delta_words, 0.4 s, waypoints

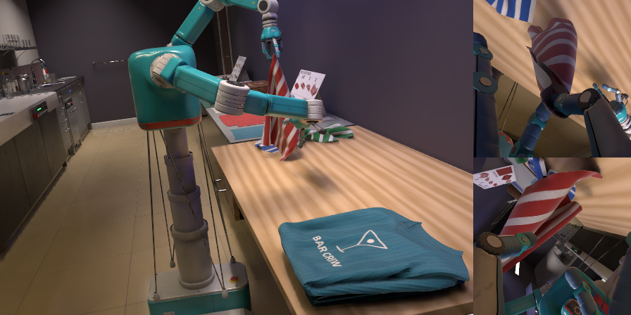R 187 356 1586, -16 34 93, -99 0 -17, 46, tips 0 -30 123, 96 0 108, 0 30 123, -94 0 110. L 142 132 1838, 1 99 -14, 98 1 19, 0, tips 0 3 118, 82 0 119, 0 -5 120, -75 0 122. Base. Camera 1357, -3 29 96, 99 11 0

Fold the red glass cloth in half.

R left 3 down 16 away 11 tipaway 2 open 1t500500500i500500500m500501500r498500498 L right 0t500482485i503500498m500530471r499500500 B500500500
